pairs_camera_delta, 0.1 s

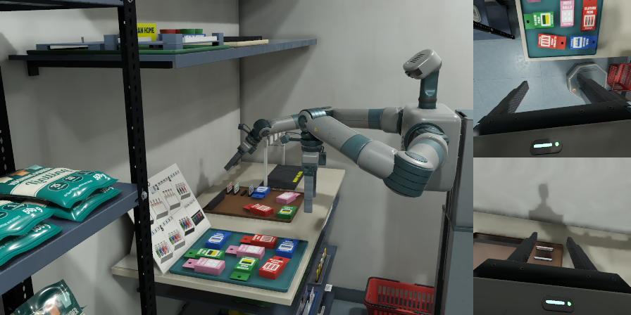R -32 38 2318, -60 69 41, 33 -26 91, 77. L 232 137 1467, 2 96 26, 24 -26 94, 128. Base. Camera 788, -2 -96 -26

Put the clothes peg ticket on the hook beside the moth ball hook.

R: position x=+6 y=+51 z=-8 rotation rx=+0.0 ry=+0.1 rz=-0.1 | L: position x=+0 y=+0 z=+0 | base forward=+0 left=+0 turn_left=+0.0
